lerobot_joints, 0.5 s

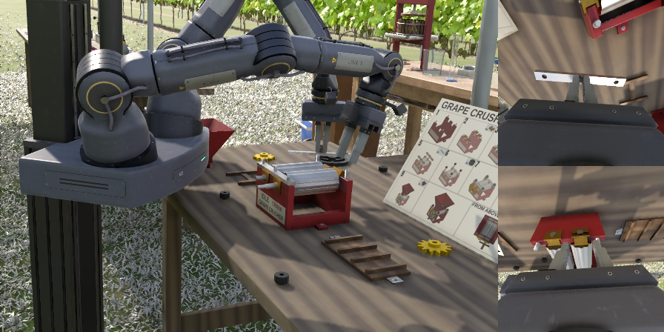R joints -26 86 34 30 -49 103 8, 517 110 147, -27 -22 -94, 63 -78 0, 44. L joints -4 32 -15 110 -20 37 -69, 431 263 121, 0 0 -100, -97 -23 0, 7. Torso joints 590. Base. Camera 678 -1339 519, -25 93 -27, 96 27 4
{"right_j1.pos": -26.2, "right_j2.pos": 86.1, "right_j3.pos": 34.2, "right_j4.pos": 30.0, "right_j5.pos": -48.6, "right_j6.pos": 103.4, "right_j7.pos": 8.2, "right_grip.pos": 40, "left_j1.pos": -4.0, "left_j2.pos": 32.4, "left_j3.pos": -14.6, "left_j4.pos": 109.7, "left_j5.pos": -20.1, "left_j6.pos": 37.5, "left_j7.pos": -69.2, "left_grip.pos": 6, "t1.pos": 590.1, "forward.pos": 0.0, "left.pos": 0.0, "turn_left.pos": 0.0}

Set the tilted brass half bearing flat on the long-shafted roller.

{"right_j1.pos": -25.6, "right_j2.pos": 85.6, "right_j3.pos": 34.2, "right_j4.pos": 31.8, "right_j5.pos": -48.5, "right_j6.pos": 102.6, "right_j7.pos": 8.9, "right_grip.pos": 40, "left_j1.pos": -4.3, "left_j2.pos": 32.2, "left_j3.pos": -14.6, "left_j4.pos": 109.9, "left_j5.pos": -20.1, "left_j6.pos": 37.5, "left_j7.pos": -68.9, "left_grip.pos": 0, "t1.pos": 590.1, "forward.pos": 0.2, "left.pos": -0.1, "turn_left.pos": 0.0}
